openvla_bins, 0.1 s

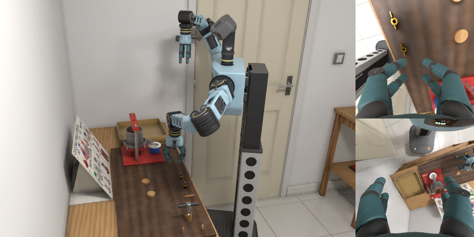R 41 -333 1860, -1 92 40, -13 40 -91, 112, tips 19 -66 131, 19 66 131, -19 66 131, -19 -66 131. L -16 201 1674, -1 91 41, -100 -2 3, 30, tips 19 22 131, 19 -23 131, -19 -24 131, -19 24 131. Base. Camera 967, 1 -92 -40

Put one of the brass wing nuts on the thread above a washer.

128 128 128 128 128 128 255 128 128 128 128 128 128 128 128 128 128 128 128 134 138 128 127 119 123 66 128 128 128 128 128 128 128 128 128 128 128 128 128 128 128
